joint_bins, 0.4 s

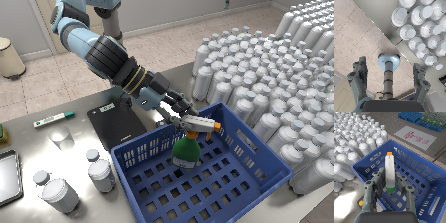R joints 46 61 46 74 -64 -42, 578 -751 270, 81 0 -59, 0 -100 0, 24. L joints 85 -22 24 -2 -109 21, 629 -4 279, -1 0 -100, 0 -100 0, 104. Torso joints 547. Camera 576 -1046 640, -11 64 -76, 97 24 6

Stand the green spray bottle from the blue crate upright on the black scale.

126 129 130 129 129 128 37 127 128 131 128 126 128 255 128
